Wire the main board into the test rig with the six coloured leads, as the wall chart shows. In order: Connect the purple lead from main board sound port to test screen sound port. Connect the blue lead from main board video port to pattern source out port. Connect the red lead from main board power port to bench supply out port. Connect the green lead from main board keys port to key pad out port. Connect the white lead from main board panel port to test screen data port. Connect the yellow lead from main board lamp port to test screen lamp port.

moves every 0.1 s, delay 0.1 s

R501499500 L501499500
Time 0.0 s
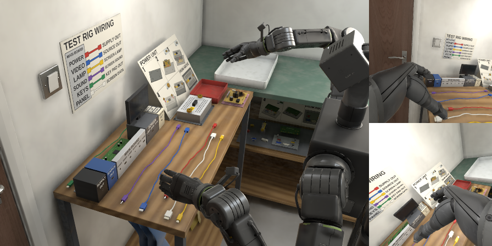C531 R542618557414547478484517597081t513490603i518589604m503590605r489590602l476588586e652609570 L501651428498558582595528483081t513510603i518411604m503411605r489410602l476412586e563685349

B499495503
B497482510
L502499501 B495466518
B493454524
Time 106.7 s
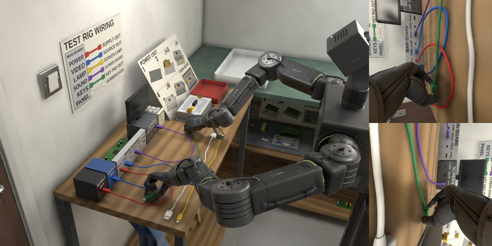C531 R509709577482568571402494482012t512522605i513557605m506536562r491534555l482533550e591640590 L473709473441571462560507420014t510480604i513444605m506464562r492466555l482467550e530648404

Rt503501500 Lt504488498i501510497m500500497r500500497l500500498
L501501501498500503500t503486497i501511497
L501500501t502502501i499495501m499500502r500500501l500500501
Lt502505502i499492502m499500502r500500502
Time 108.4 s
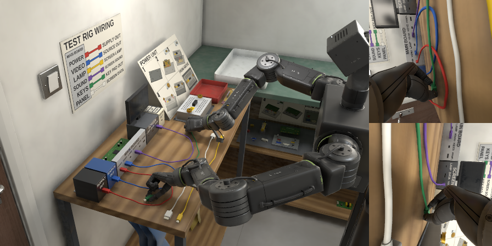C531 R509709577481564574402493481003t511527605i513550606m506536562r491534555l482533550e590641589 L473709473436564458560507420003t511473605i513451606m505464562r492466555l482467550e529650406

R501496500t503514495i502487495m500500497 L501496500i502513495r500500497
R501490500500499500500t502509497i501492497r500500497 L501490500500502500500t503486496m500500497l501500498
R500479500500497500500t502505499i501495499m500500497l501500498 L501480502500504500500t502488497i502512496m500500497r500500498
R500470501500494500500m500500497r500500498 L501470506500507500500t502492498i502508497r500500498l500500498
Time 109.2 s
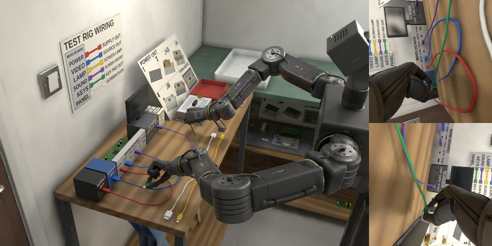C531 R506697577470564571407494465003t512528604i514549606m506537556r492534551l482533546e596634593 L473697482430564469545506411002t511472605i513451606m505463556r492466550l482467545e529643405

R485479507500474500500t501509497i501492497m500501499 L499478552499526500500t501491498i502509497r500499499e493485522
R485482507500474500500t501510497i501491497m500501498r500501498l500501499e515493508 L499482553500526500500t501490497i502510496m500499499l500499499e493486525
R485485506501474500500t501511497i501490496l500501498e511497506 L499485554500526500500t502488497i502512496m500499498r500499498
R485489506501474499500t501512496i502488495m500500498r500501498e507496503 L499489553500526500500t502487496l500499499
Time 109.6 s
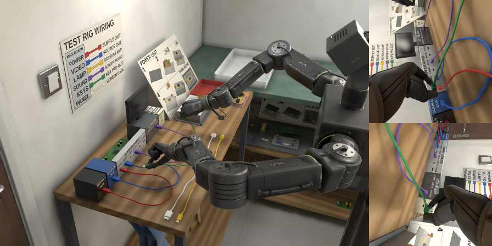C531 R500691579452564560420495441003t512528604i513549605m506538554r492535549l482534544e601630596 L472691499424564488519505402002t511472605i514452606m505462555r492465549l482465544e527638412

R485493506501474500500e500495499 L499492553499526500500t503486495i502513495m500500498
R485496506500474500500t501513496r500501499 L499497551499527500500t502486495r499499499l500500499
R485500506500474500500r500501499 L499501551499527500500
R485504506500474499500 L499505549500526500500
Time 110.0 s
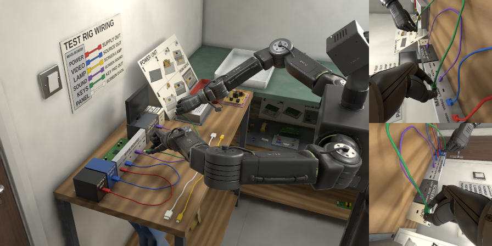C531 R495690580438564545439496421002t511528604i513549605m506538553r492536548l482535543e601628595 L471690516424564509491503400002t510472604i514452606m505462553r491464547l482465543e525634423

R487505506500477499500 L498506544500523500500
R490506504500481499500 L498505536500519500500
R493504502500486500500 L499503526500514500500
R496503501500490500500 L500501518500510500500
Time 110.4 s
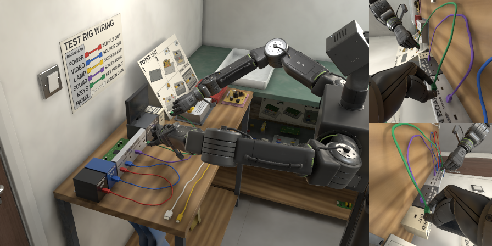C531 R491692582430565530458497409002t511528604i513549605m506538553r492536547l482535543e596627592 L470692529428564525469503405002t510471604i515452606m505462553r491464547l482465543e526629438

R497501500t502508498i501492498m500500499 L501501510500506500500t504488497i501512496
Rt502505499i501495499m499500500 L501500505t504492498i500508497
Rm500500501r500499501l501500501 Lt504494499i500506498m500500501r500500501l501500501
R501500499501499500500m500500502 Lt503493498m500500502r500501501
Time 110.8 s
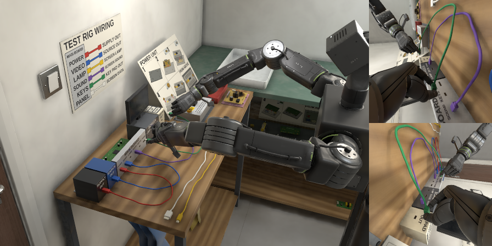C531 R490692582428564526463497407003t512528605i514549606m505538553r492536547l482535543e594628591 L470692532429565529464503407003t512472605i513451606m505462553r491464547l482465543e526627442

Rr500499502 Lr500501502
Lt501492498m500500502l500501501
R501499499500500500500
hold
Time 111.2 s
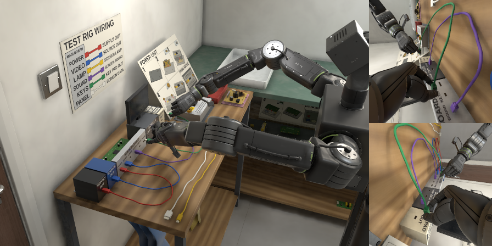C531 R490692582428564526464497407003t512528605i514549606m506538555r492535549l482535544e594628591 L470692532429565529464503407003t512472605i514451606m505463555r491465549l482466544e526627442

hold
hold
R500499499
R500499498 L501499498
Lt500493498i501507498
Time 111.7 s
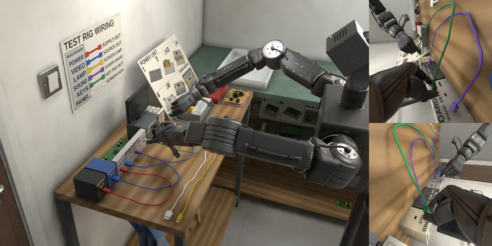C531 R489692582428564526464497407003t512528605i514549606m506538555r492535549l482535544e594628591 L470692532429565529464503407003t512472605i514451606m505463555r491465549l482466545e526628442

hold
hold
hold
R499505500e497510500 L499505500500501500500
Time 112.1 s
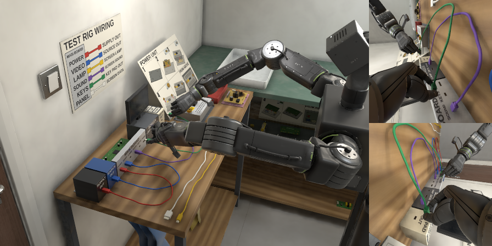C531 R489692582428564526464497407003t512528605i514549606m506538555r492535549l482535544e594628590 L470692532429565529464503407003t511472605i514451606m505463555r491465549l482466545e526627442

R496511501500500499500e492516498 L497512501
R494518502499501498500e489520496 L494519502500501501500
R492521502499501497500e487523494 L492522503501501501500
R491519503 L491521503
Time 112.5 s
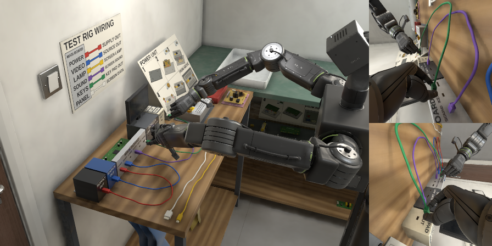C531 R488696582429566526463497407003t512528605i514549606m506538555r492535549l482535544e592633590 L469696533430564530463503407003t511472605i514451606m505462555r491465549l482466545e526631444

R490515503499501498500 L491517503
R491510502 L492510503
R493506502 L493505502
L496502501
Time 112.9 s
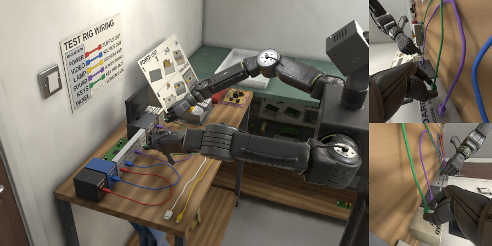C531 R485701583431567526463497407003t512528605i514549606m506538555r492535549l482535544e588637588 L466701534430564531463503407003t511472605i514451606m505462555r491465549l482466545e526636448

Re498507498
R500499500t500506498m500499501l500499501 L500500500
hold
hold
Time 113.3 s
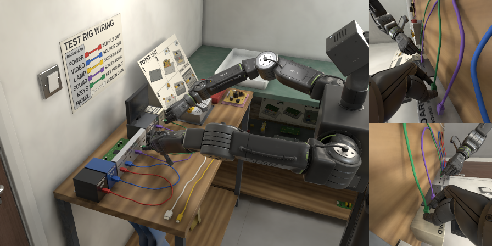C531 R484702584431568526462497407003t512528604i514550606m506537555r492535549l482534545e588639588 L465702534429564531463503407003t511472605i514451606m505462555r491465549l482466545e526636449

hold
hold
hold
Rt502508498i501492497 Lt502491497i501510497
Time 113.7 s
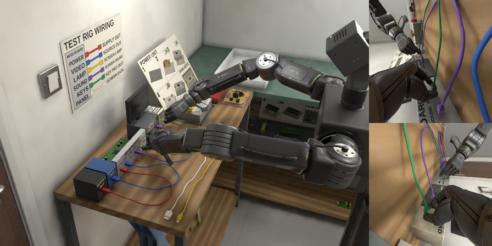C531 R484702584431567526462497407003t511528604i514550606m506537556r492535549l482534545e588639588 L465702535429564531463503407003t511472605i514451606m505462555r491465549l482466545e526636449

R502499500t502511497i501489496m500501499r500501499l500501499 Lt503488496i502512495m500500499r500500499l500499500
Rm500501498r500501498 L501500499t502487496i502513495m500500498r500499499l500499499
R500499501t502512496i502489496 L500500499r500499498
R499499501i502489496l500500499 L499500500
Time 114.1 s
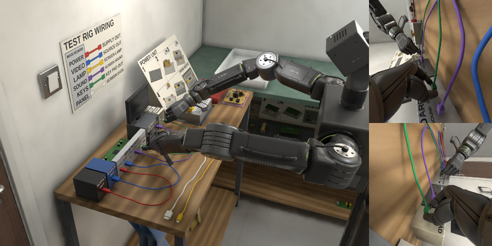C531 R484702584431567526462497407002t512528604i513549605m506538554r492536548l482535544e588639588 L465702535429564531463503407002t512472605i514452605m505462554r491464548l481465544e526636449

R498500501m500500499 L498500500m500500499
R498500500501500500500 L497499500
R497499500 L497499500499500501500
R497499501 L497499500
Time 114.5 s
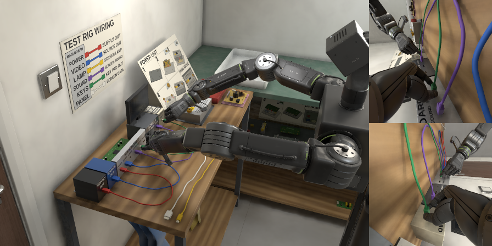C531 R483702584431567526462497407002t512529604i514549605m506538553r492536548l482535543e587639587 L464702535429564531463503407002t511472605i514452605m505462553r491464547l481465543e527637451

R496499501502500499500 L497499501498500501500
R496500501t502513496i502487495r499500499 L496500501t502485495i502514495l500500499
R495500501502500499500t501515495i502485494 L495500501498500501500t503483494i503516494
R495500502t502518494i503483493 L495500501t502480493i503519492
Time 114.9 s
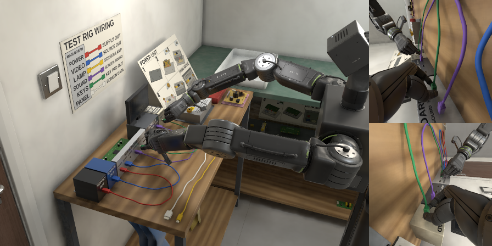C531 R482701584431568527463499407002t513529604i514549605m506538553r491536547l482535543e586639586 L463702535429564530462501407002t512472605i513452605m505462553r491464547l481465543e527636452

Rt501520492i503480491 L495500500t502478492i503521491
R496500502501500500500t501522491i503478490 Lt501477490i501524488
Rt501524490i501476488 Lt502475489i502526487
hold
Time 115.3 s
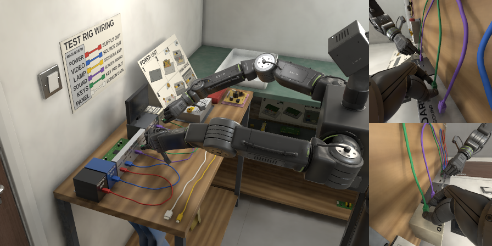C531 R482701585432568527463500407001t515530604i516549606m506538553r491536547l482535543e585640585 L463701535429564529462500407001t514470604i515451606m505462553r491464547l481465543e528636454

L497501500t502475489
Rt501523489 Li505526487
hold
R497500502 L496501499
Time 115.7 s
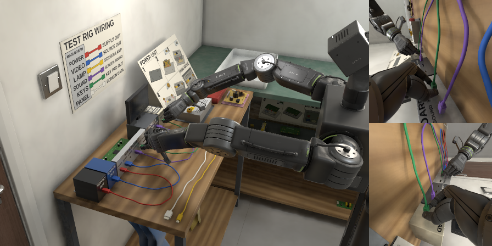C531 R481701585432568527463500407001t515530604i513549605m506538553r491536547l482535543e585640584 L463702536429564529462500407001t514470604i513451606m505462553r491464547l481465543e528636454

R496500503 L495501500
R495500503t500522491i504477489 L493501500
R494500504 L492500500t501476490i505525488
R493501504e496509496 L492501501e501507507
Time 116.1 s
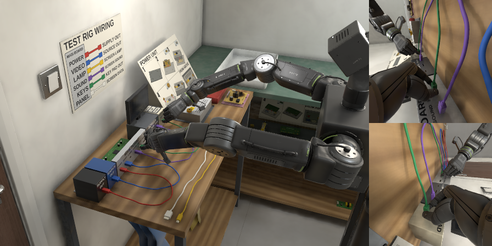C531 R481701585431568527463500407001t516530604i514549605m506538553r491536547l482535543e584640584 L462702536429564529462500407001t514470604i513451606m505462553r491464547l481465543e528637456

R493501504e496510497 L492501501e501508504
R494500503e497509499 Le500508503
Re498508498 L493501500
R497501502 L495501499
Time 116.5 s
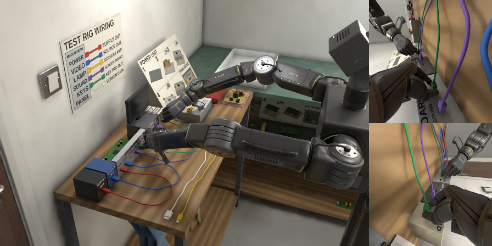C531 R480701585432568527463500407001t516530604i514549605m506538553r491536547l482535543e584642583 L461702536429564529462500408001t515471605i513451606m505462553r491464547l481465543e528638456

R501501501 L499501498
R503501500 L502501497e496501492
R505501499 L503501497e498499490
L503500497e498501491
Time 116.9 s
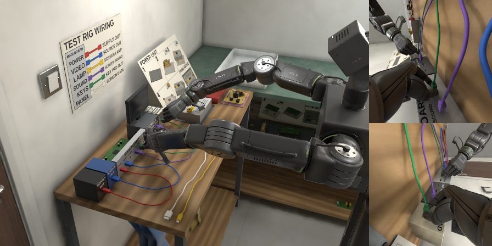C531 R481702585432568527463500407001t514530604i514549605m506538553r491536547l482535543e585642585 L462702536429564529462500407001t514470605i513451606m505462553r491464547l481465543e527638455

R504499499 Le499501496
Rt503523490
hold
Lt504477490i505524489
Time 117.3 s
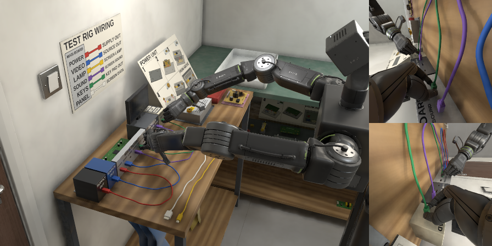C531 R481702585431567527463500407001t513530604i514549605m506538553r491536547l482535543e586641586 L462702535429564529462500407001t512470605i513451606m505462553r491464547l481465543e527638452

Lt503484494i503517493
Rt504521491i503479490 Lt502490497i502511496
R502499499t502510497i501490497 Lt501495499i501505499
Rt500499500i500501500 Lt499500500i500501500
R501499499 L501499499t500501500i500499500
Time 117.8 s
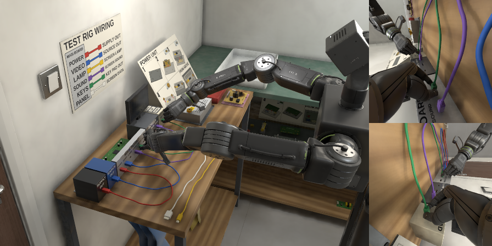C531 R481702585431567527463500407003t512529604i514550606m506538553r491536547l482535543e586641586 L462702535429564529462500407003t512472605i513449606m505462553r491464547l481465543e527637452

Rt500498500i500501500 Lt500501499i500499499
Rt500498500i500501500 Lt500502499i500499499
Rt500496500i500503500 Lt500503500i499497500
Rt500495500i499505499m500499504r500500503l500500501 Lt500506500i499494500m500499503r500500501l501501503
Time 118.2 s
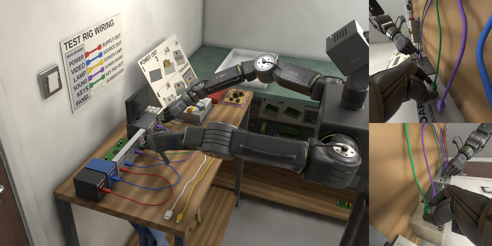C531 R481702585432567527463500407006t512527604i514552606m506538553r491536547l482535543e586641586 L462702535429564529462500407006t512473604i513448606m505462553r491464547l481465543e527638452

Ri499504499m500500505r500499503l501499504 Lt500504500i499496500m500501504r500502505
Ri499502500m500500505r500498506l500499503 Lm500501507r500501504l501501505
Rm499500505r500500504 Lm500501504l500501503
Rm499500502r500500503l500500501 Lm500499503r500502503
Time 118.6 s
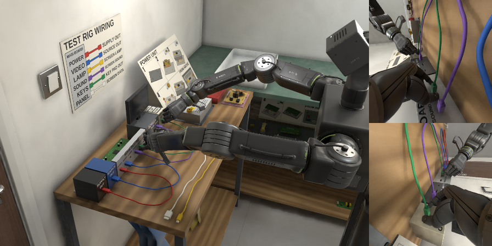C531 R481702585432567527463500407012t512522604i513557605m506537559r491534552l481534546e586641586 L462702535429564529462500407012t512478604i512443606m505464559r491465551l482467547e527638452

R501499499m500500502l500500501 Lm500500502r500502503l500500501e500504501
Rm500500502r500500502 L501499499m500500503l501500501
Rl501500501 Ll501500501
R501496499l501500501 L501497499r500499501l501500501
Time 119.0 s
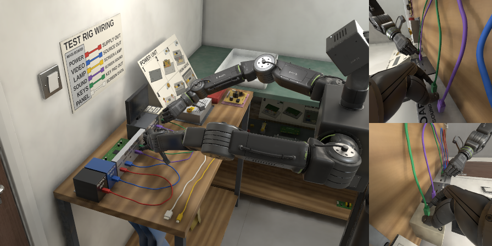C531 R481702585432567527463500407012t512522604i513556606m505537561r491535554l481534547e586641586 L462702535429564529463500407012t512478604i512443606m506463562r491467554l482467548e527638452

R501492499m500500501r500499501l501500501 L501493499l500500502e500500500
R502484499500501500500l500500501 L502484498500499500500r500499501e500492498
R503475498500502500500i500501500l500500501 L502475496500498500500
R506470497500506501500t501495500i500505500l500500501 L503471490500494500500t500505500i500495499
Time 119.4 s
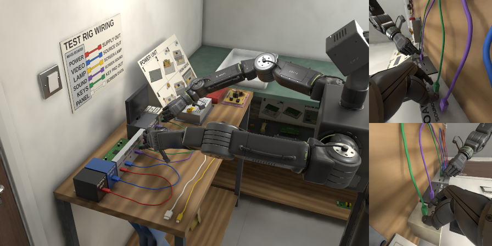C531 R481698585432567528462500407012t512522604i513557606m505537562r491534555l482533549e587638586 L462698535428564528463500407012t512478604i512443606m506463562r491466555l482467550e527635451

R510471496500512501500 L504472481500488500500
R514477495500518501500 L505477473501482500500i500496500
R516482495500522501500 L506482467501477500500
R518487495500525501500 L506487464501475500500
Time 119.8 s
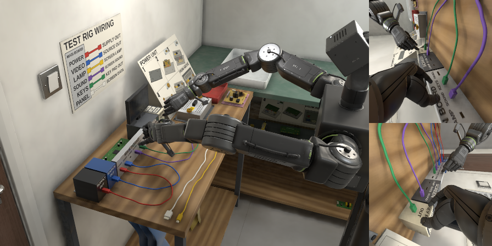C531 R485691584436567538448499415019t513518604i513561606m505537562r491534555l482533549e591627588 L463691528425563517478501402019t512482604i512439605m506463562r491466556l482467550e527627444

R518490495500526501500 L506491463501474500500e499491473
R518493496501526501500e499471487 L505493463501473500500e498501472
R517494497501527501500e497478488 L504495463501473500500e496510473
R516496498501527501500e496487490 L502496464501473500500e496515476
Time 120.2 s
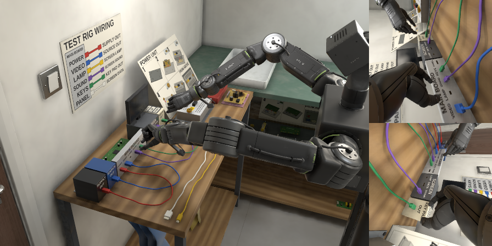C531 R490688584448566555427498432019t513517604i513561606m505537562r491534555l482533549e592618585 L464688516423563496507502400019t512483604i512439605m506463562r491466556l482467550e526625434

R514497498501527501500e495495493 L500497465501473501500e497513482
R512499499501526501500e493504496 L498497465501473501500
R509499499500526501500e492511498 L496498466501473501500
R507500500500526501500e490518499 L493499467500473500500
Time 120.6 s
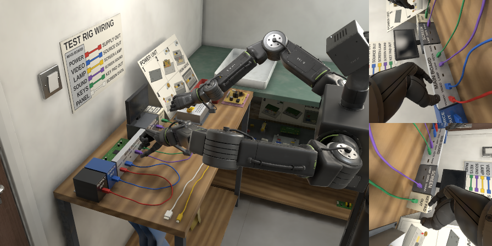C531 R494687584465565567410497456019t513517604i513561606m505537562r491534555l482533549e591617584 L464687505427563475535504406019t512483604i512439605m506463562r491466556l482467550e526628429

R505501501500527501500e488522498 L492500468501473500500
R503502502501527501500e485528497 L489501469501472501500
R501502503501527501500e483532495 L487502470501472501500
R499503504501526501500 L485503470501472501500
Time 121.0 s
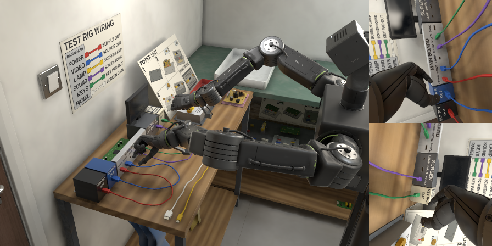C531 R495688585485564575402496483019t513517604i513561606m505537562r491534555l482533549e587624583 L461688494437564456561505421019t512483604i512439605m506463562r491466556l482467550e526629430

R498504505500526501500 L484503471501473500500
R497504506501526502500 L483504471501473500500
R496505505501526502500e474515472 L482504471501473501500e499509519
R496504505501524502500e475512470 L484504473500475501500e500507520
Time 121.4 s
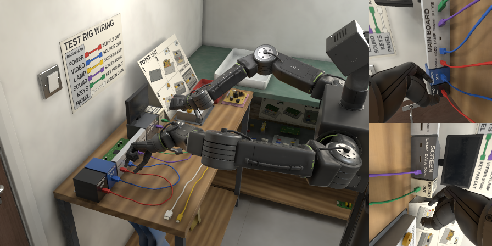C531 R495689587503564577400495508019t513517604i513561606m505537562r491534555l482533549e582629580 L456689486450564442579506439019t512483604i512439605m506463562r491466556l482467550e525631433

R497503504501521501500 L486503477500479501500
R498502503500516501500 L489501483500484501500
R499500502500511501500 L493500488500489501500
R500500501500507501500 L496500492500493500500
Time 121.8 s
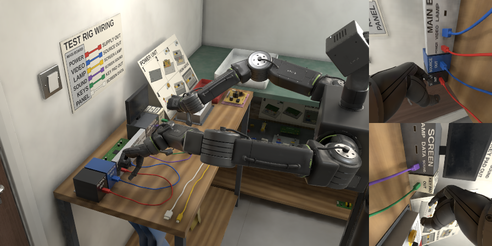C531 R494690588520564574405494531019t513517604i513561606m505537562r491534555l482533549e575633571 L452690478465564432591506459019t512483604i512439605m506463562r491466556l482467550e525633438

hold
R501500500
L501499500
hold
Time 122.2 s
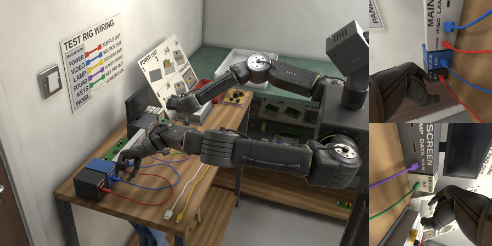C531 R494691588522564573406494534019t513517604i513561606m505537562r491534555l482533549e574634570 L451690477467564431592506462019t512483604i512439605m506463562r491466556l482467550e525634439

hold
hold
hold
hold
R501499501 L501499500
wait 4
B495501500
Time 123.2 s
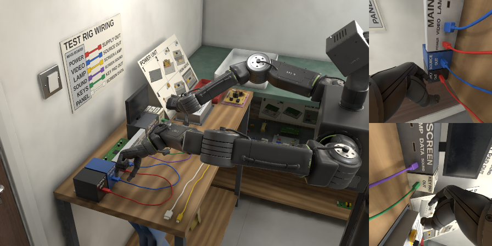C531 R494690588522564573406493534019t513517604i513561606m505537562r491534555l482533549e574634570 L451690477467564431592506462019t512483604i512439605m506463562r491466556l482467550e525634439

B483503500
B468505500
B455507500
R506495497 B445509500
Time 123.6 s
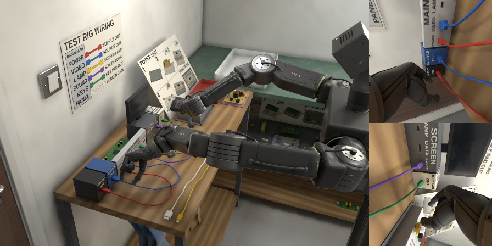C531 R504691583522564573406494534019t513517604i513561606m505537562r491534555l482533549e584633564 L461691472467564431592506462019t512483604i512439605m506463562r491466556l482467550e535633432

B440510500
B441510500
B446509500
B454508500
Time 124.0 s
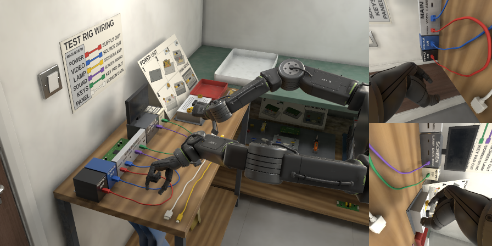C531 R523690571522564574406493534019t513517604i513561606m505537562r491534555l482533549e600634554 L480690460467564431592506462019t512483604i512439605m506463562r491466556l482467550e551634423

B467505500
B482503500
hold
hold
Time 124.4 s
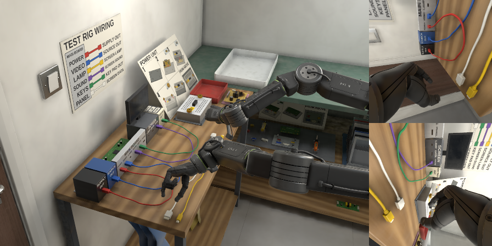C531 R534690565522564573406493534019t513517604i513561606m505537562r491534555l482533549e613634546 L491690454467564431592506462019t512483604i512439605m506463562r491466556l482467550e564634416

hold
hold
hold
hold
